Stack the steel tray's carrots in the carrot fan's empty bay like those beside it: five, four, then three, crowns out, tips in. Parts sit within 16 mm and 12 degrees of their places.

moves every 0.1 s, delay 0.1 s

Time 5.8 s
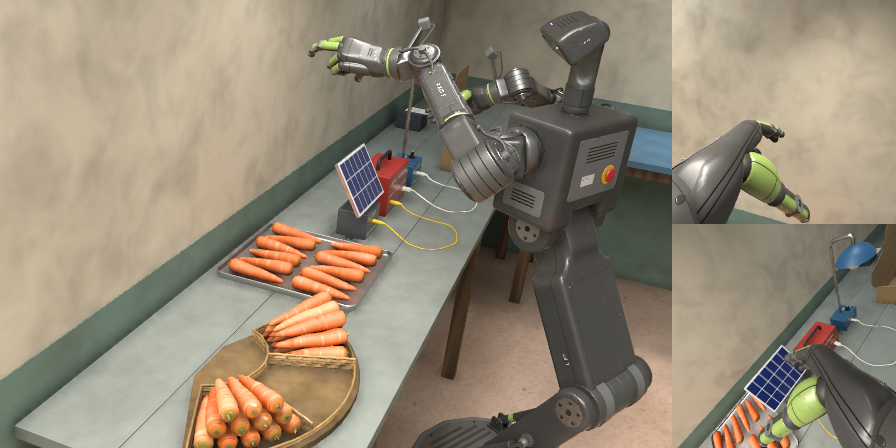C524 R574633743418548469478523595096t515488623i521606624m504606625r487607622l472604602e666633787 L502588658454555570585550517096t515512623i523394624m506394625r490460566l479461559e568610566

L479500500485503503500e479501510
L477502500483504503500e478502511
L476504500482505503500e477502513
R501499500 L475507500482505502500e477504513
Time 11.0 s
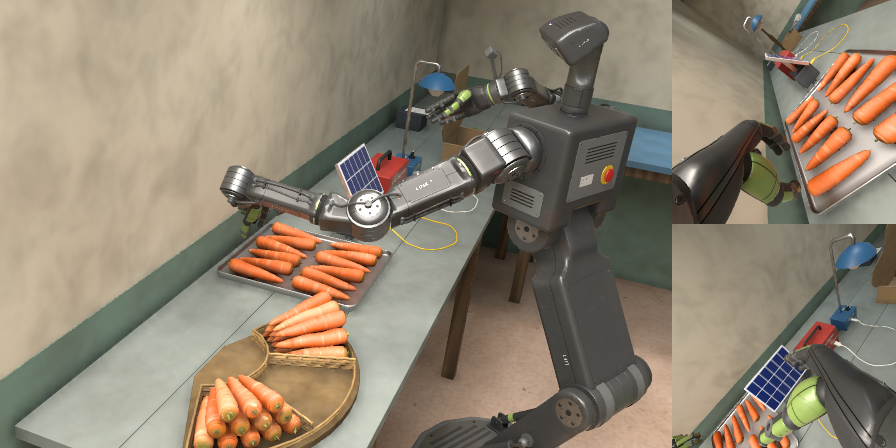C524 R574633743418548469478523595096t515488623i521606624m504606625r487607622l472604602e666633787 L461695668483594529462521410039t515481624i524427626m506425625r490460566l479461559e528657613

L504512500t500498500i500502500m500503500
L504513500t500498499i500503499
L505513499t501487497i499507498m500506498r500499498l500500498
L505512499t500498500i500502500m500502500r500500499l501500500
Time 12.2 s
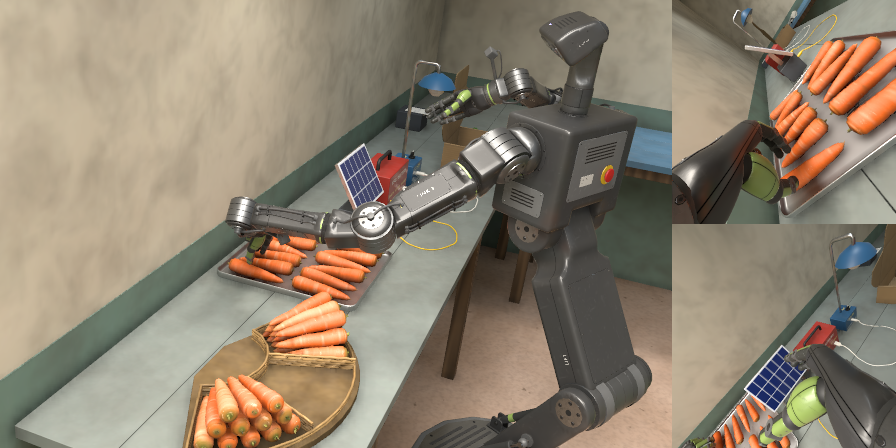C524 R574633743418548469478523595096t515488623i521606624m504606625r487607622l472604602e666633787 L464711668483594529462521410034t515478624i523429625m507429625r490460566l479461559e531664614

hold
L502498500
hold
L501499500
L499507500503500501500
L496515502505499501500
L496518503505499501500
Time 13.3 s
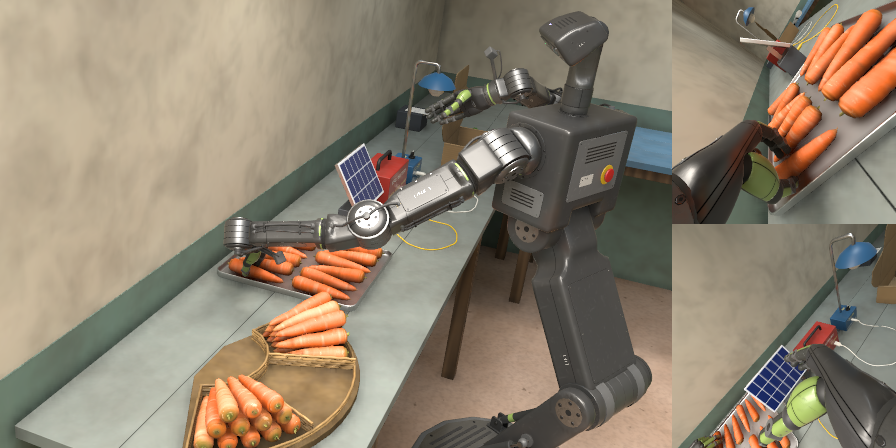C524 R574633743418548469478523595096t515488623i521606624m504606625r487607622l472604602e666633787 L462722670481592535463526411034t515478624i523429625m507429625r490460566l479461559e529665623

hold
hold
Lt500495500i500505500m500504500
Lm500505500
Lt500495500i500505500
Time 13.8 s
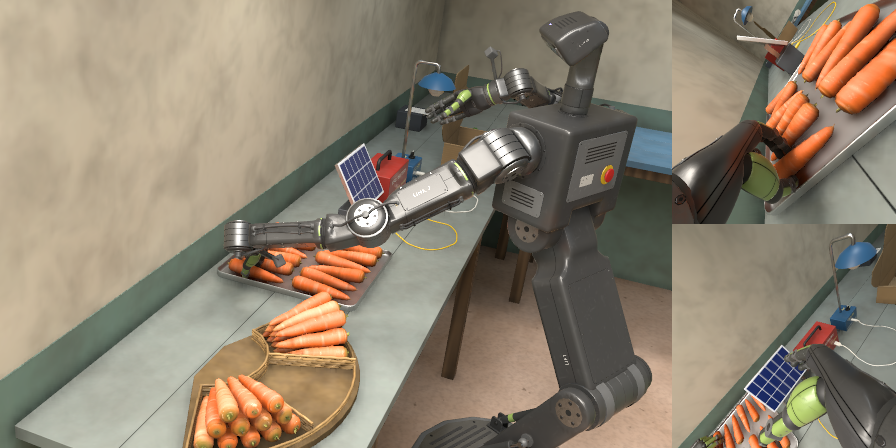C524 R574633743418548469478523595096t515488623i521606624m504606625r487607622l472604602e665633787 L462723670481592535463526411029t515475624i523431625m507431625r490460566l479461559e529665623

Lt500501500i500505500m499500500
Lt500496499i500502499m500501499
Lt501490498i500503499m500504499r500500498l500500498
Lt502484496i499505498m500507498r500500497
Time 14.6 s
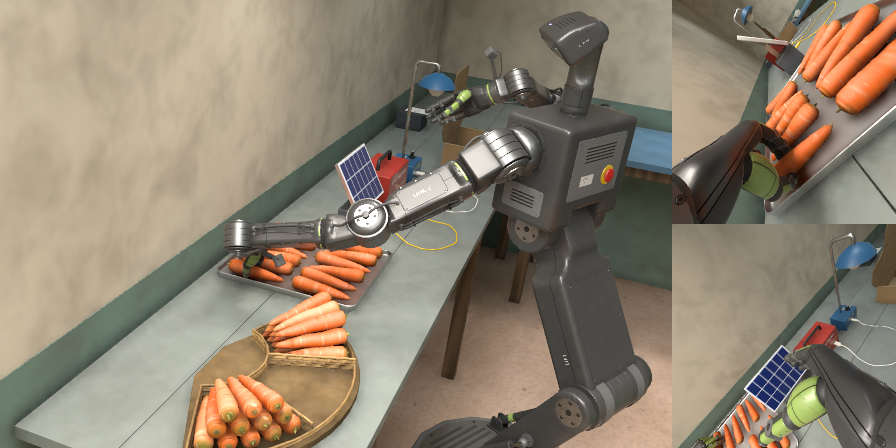C524 R574633743418548469478523595096t515488623i521606624m504606625r487607622l472604602e665633787 L462722670481592535463526411024t515473624i523434625m506433625r490460562l479461556e529665623

L502470499501491497500r500500497l500500498
L503470499501486495500
L503471498501484493500r500499497l500499498e509497471
L503471496500482493500
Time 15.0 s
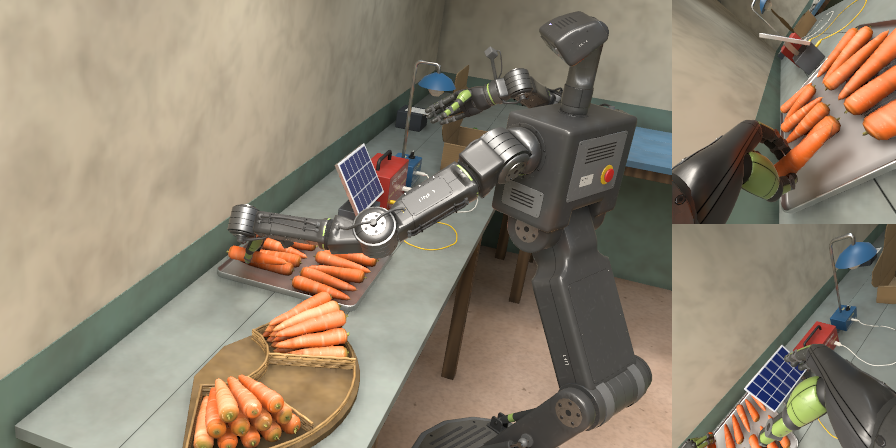C524 R574633743418548469478523595096t515488623i521606624m504606625r487607622l472604602e666633787 L462711669482593533479529407024t515473624i523434625m507433625r490460559l479460554e533666613

L504472493500482494500
L505473491500482496500r499499498l500499498
L507475488499481496500
L509478484499481497500
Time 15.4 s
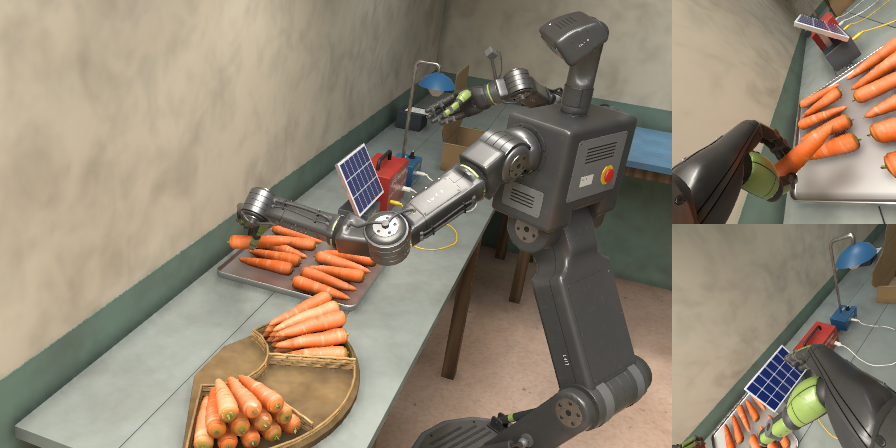C524 R574633743418548469478523595096t515488623i521606624m504606625r487607622l472604602e666633787 L463700666482594527507529405024t515473624i523434625m507433625r490459557l478459552e537662599

L510481481499482497500r500498499
L511485480499482498500
L512488479498481499500
L512491477498481499500
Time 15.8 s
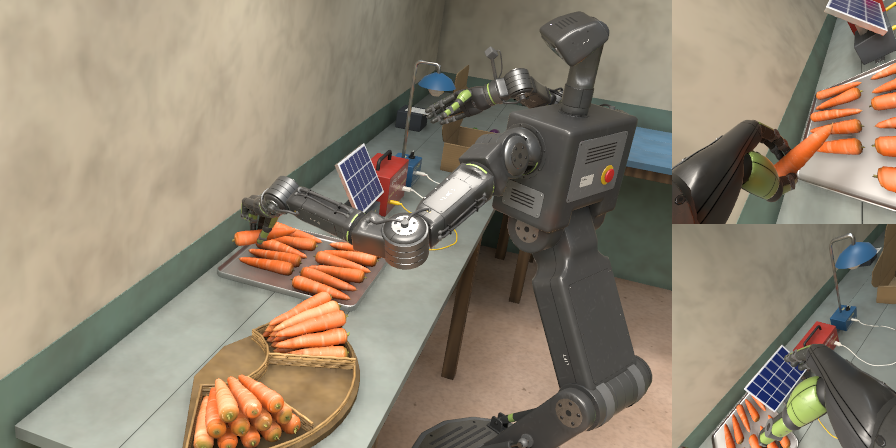C524 R574633743418548469478523595096t515488623i521606624m504606625r487607622l472604602e666633787 L467693658478596520534527410024t515473624i523434625m507433625r490457556l478459551e545657586

L512493476499481499500
L512495476499481500500
L512496476499481501500
L511496475499481501500
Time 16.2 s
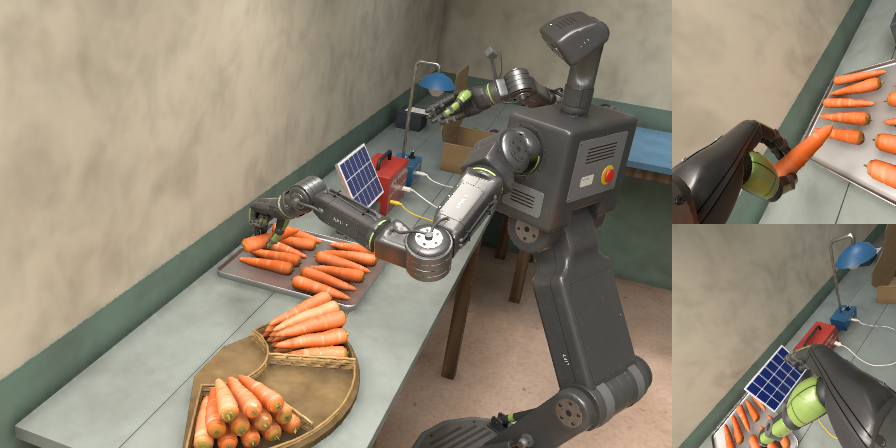C524 R574633743418548469478523595096t515488623i521606624m504606625r487607622l472604602e666633787 L472690646474596511561525424024t515473624i523434625m507433625r490457556l478459551e559660577

L511497475499481501500
L512497475500481502500
L512497475500481502500
L512497476501481502500
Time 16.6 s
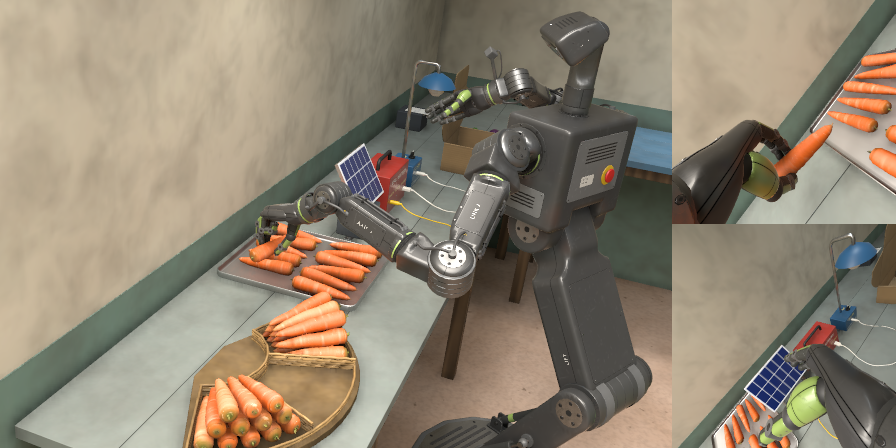C524 R574633743418548469478523595096t515488623i521606624m504606625r487607622l472604602e666633787 L476690636470595504577526442024t515473624i523434625m507433625r490457556l478459551e567665575

L512497476501481501500
L512497475502481501500
L511498475502482501500
L511498475503482501500
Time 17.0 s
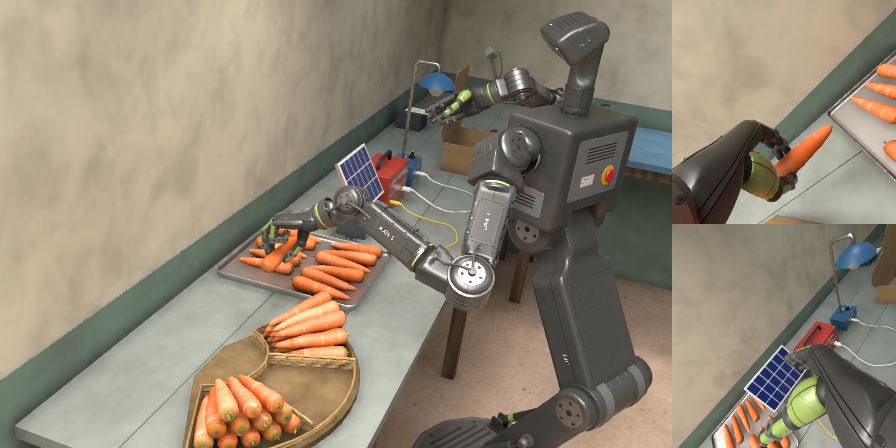C524 R574633743418548469478523595096t515488623i521606624m504606625r487607622l472604602e666633787 L481689625468595498589529466024t515473624i523434625m507433625r490457556l478459551e577672576

L512498475504481500500
L512499475504481499500
L511499475504482499500
L510499475505483498500e511506504
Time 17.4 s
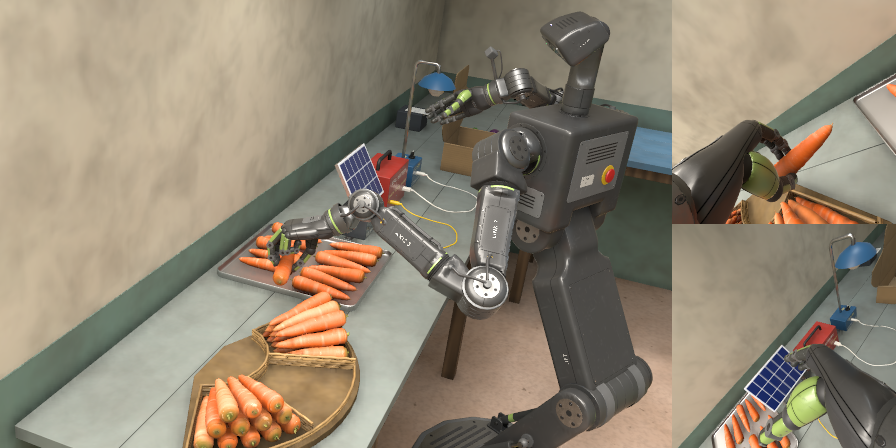C524 R574633743418548469478523595096t515488623i521606624m504606625r487607622l472604602e665633787 L486689614470595495595530494024t515473624i523434625m507433625r490457556l478459551e585678580

L510498475506483497500
L510499475506482496500
L510499476506482496500
L510500477506483495500
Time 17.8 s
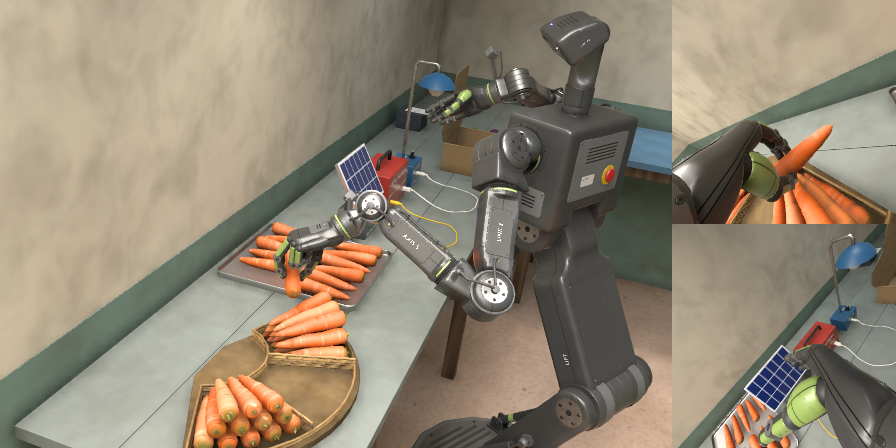C524 R574633743418548469478523595096t515488623i521606624m504606625r487607622l472604602e665633787 L491690602476597497594524525024t515473624i523434625m507433625r490457556l478459551e589682583

L510500477506484494500
L509499477506484494500m499508497
L509499477507484493500
L508500477507484492500
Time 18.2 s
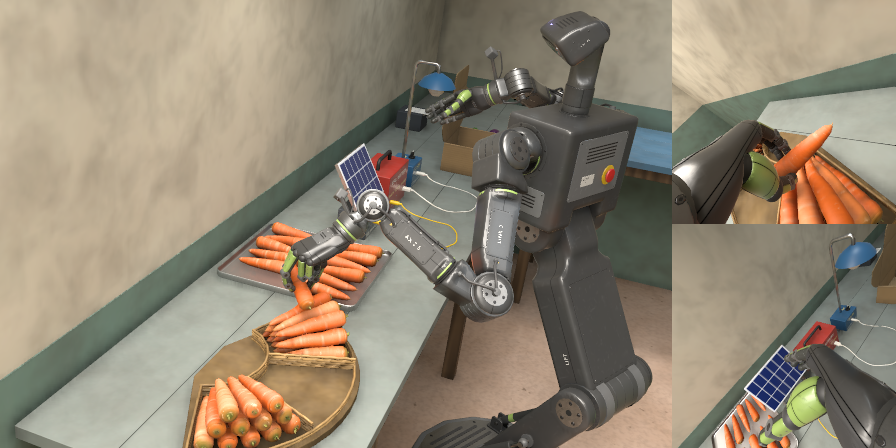C524 R574633743418548469478523595096t515488623i521606624m504606625r487607622l472604602e665633787 L495690592485599503587511549024t515473624i523434625m506433625r490457556l478459551e588683584

L508500478506484491500
L508500479506485491500e490494496
L508500479506485491500
L509501478505485490500
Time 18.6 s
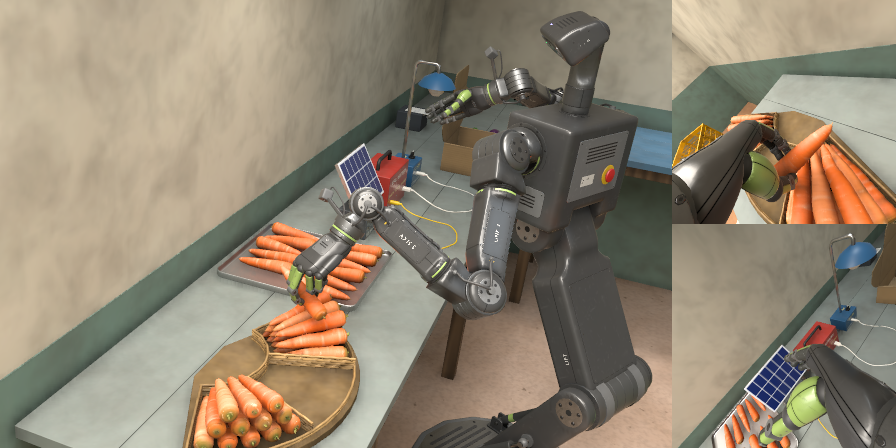C524 R574633743418548469478523595096t515488623i521606624m504606625r487607622l472604602e665633787 L499691583497599511574495567024t515473624i523434625m506433625r490457556l478459551e584681583

L508502479505485490500
L508504479505485489500
L508506480504486489500
L507507481504486489500e491489492
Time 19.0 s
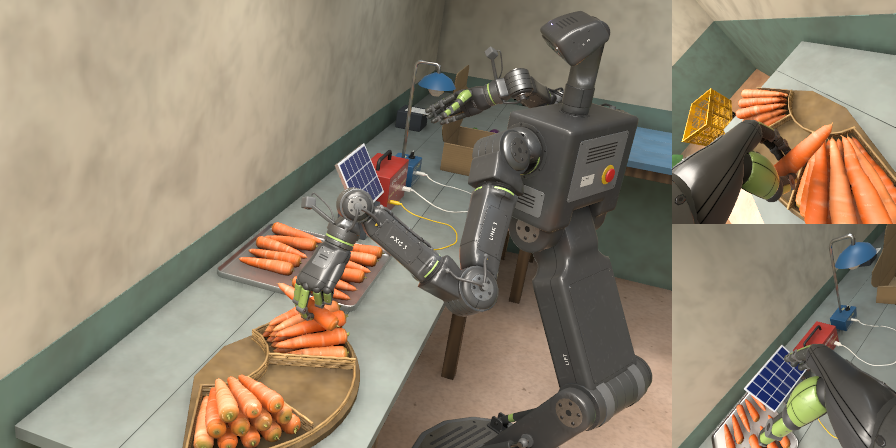C524 R574633743418548469478523595096t515488623i521606624m504606625r487607622l472604602e666633787 L503694575510598520555478580024t515473624i523434625m506433625r490457556l478459551e579679582

L507510482503486489500e494482486
L507513483502486488500e495478483
L506515485502485488500e494477484
L504517488501485488500e491478487
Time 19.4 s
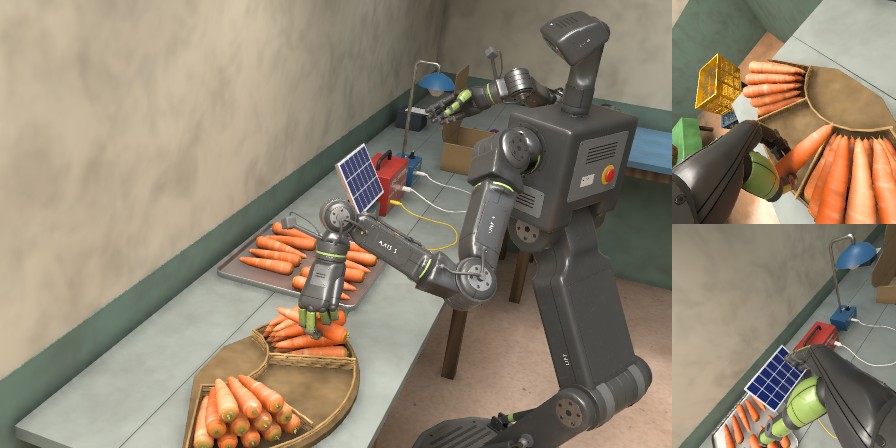C524 R574633743418548469478523595096t515488623i521606624m504606625r487607622l472604602e666633787 L506699568520594527535467588024t515473624i523434625m506433625r490457556l478459551e577673577

L503518491500487489500e490481491
L502518495499488491500e489485495
L501515498499490493500t500487497e490490498
L501512499499492495500e491493499
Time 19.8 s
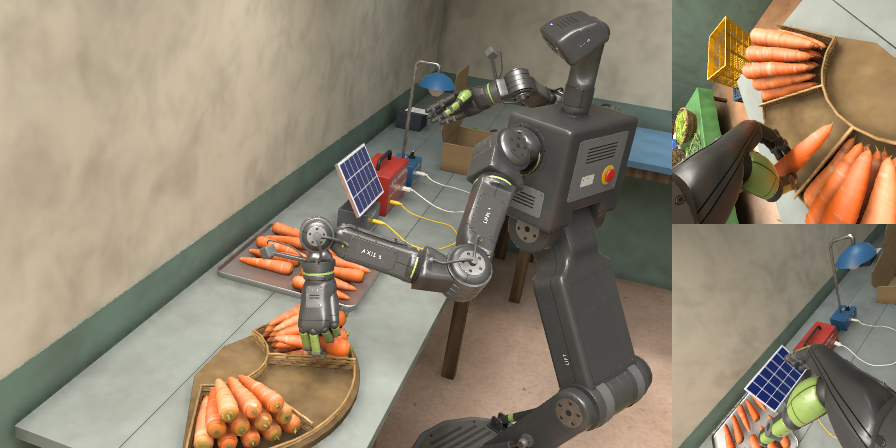C524 R574633743418548469478523595096t515488623i521606624m504606625r487607622l472604602e666633787 L507708565529590533510463592024t515473624i523434625m506433625r490457556l478459551e572664573

L501506500499496497500
hold
hold
hold
hold
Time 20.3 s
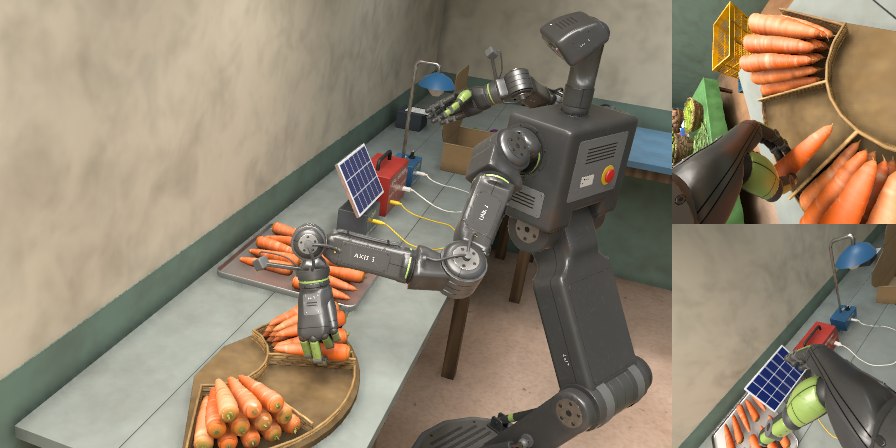C524 R574633743418548469478523595096t515488623i521606624m504606625r487607622l472604602e666633787 L507709565531589533506463593024t515473624i523434625m506433625r490457556l478459551e571663573

hold
L500499500
hold
L500498501
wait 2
L501508500
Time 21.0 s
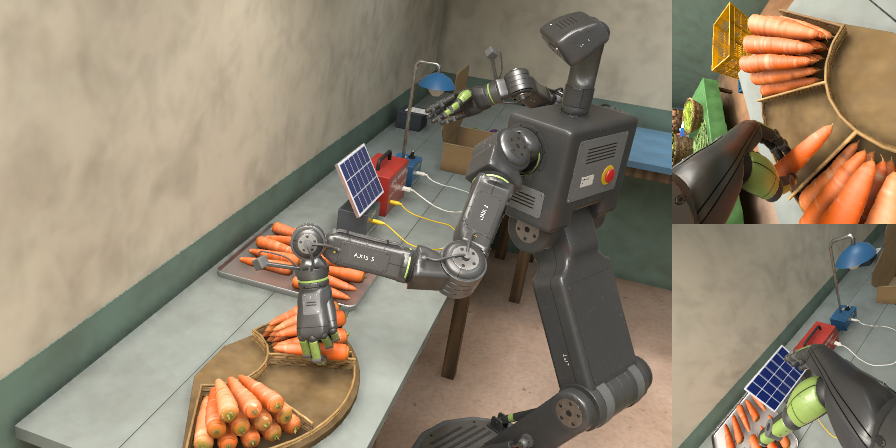C524 R574633743418548469478523595096t515488623i521606624m504606625r487607622l472604602e666633787 L507709565531589533506463593024t515473624i523434625m506433625r490457556l478459551e570663573

L500517501499500499500
L500519501
L500515501500500499500
L502512501
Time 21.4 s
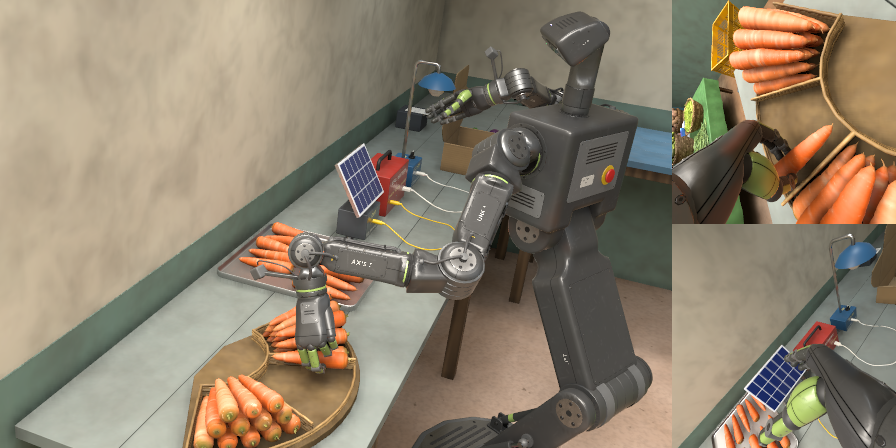C524 R574633743418548469478523595096t515488623i521606624m504606625r487607622l472604602e666633787 L506716565532589533505464593024t515473624i523434625m506433625r490457556l478459551e569665574

L502508501t499490498i500505499m500506498
L502504500t500496499i500502499m500502499
Lt500501500i500499500m500499500
Lt500502500i500497500m500497500
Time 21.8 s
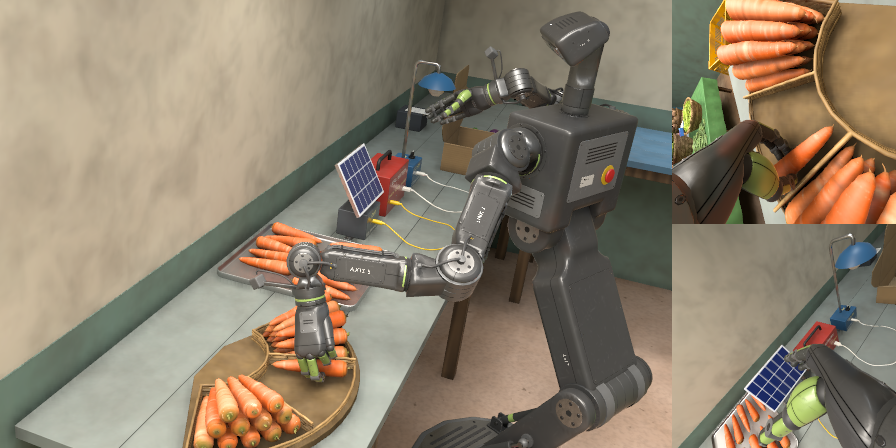C524 R574633743418548469478523595096t515488623i521606624m504606625r487607622l472604602e666633787 L507720566532589533505464593025t515474624i524434625m506433625r490457556l478459551e570666575

Lt500502500
Lm500499500
L500497501
L499492500
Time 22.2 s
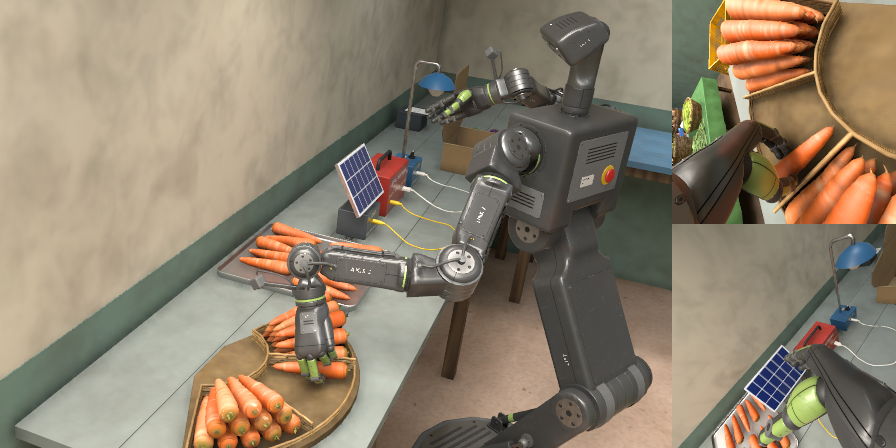C524 R574633743418548469478523595096t515488623i521606624m504606625r487607622l472604602e666633787 L507720565532589533505464593030t515475624i524431625m506430625r490457556l478459551e570666575

L499485499
L500478499500502501500i500499500r500501502l500501502
L500474501501504503500t500502500i500498500m500499500r500502506l501502505
L501475502501508506500r500501504l500501504
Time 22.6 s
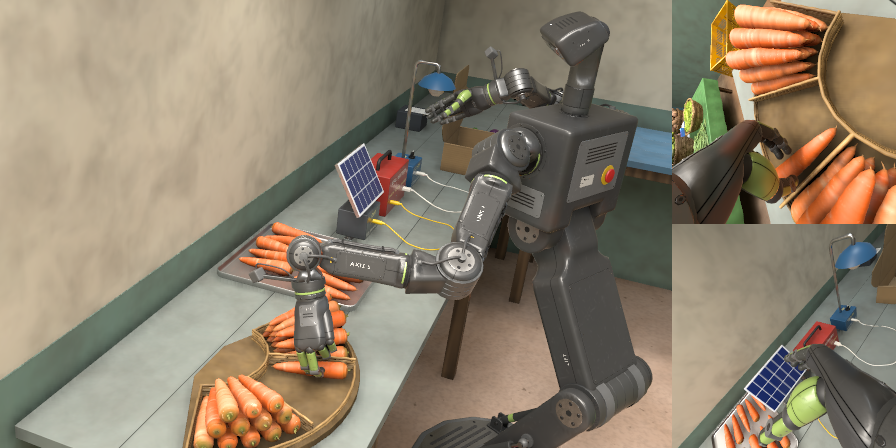C524 R574633743418548469478523595096t515488623i521606624m504606625r487607622l472604602e666633787 L506713565532589532507464593031t515476624i524431625m506430625r490458557l478459552e570664574

L502478504501512508500r500503504e516496492
L502480505500515510500i500499500m500499500r500502504l500500502
L502481507499515511500
L502482509498515512500
